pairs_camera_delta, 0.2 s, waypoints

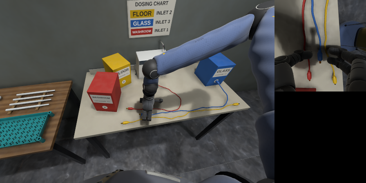R 62 148 750, -2 67 74, -8 74 -67, 42, tips 0 -33 159, 15 32 160, -15 32 160. Base. Head 0 48. Camera 688, 0 -66 -75

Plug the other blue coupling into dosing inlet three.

position x=+0 y=+1 z=+0 rotation rx=+0.0 ry=-0.2 rz=+0.1 grip=+1 thumb thumb_x=+0 thumb_y=+0 thumb_z=+0 index index_x=+0 index_y=+0 index_z=+0 middle middle_x=+0 middle_y=+1 middle_z=+0 | base forward=+0 left=+0 turn_left=+0.0 | head pan=+0.0 tilt=-0.1
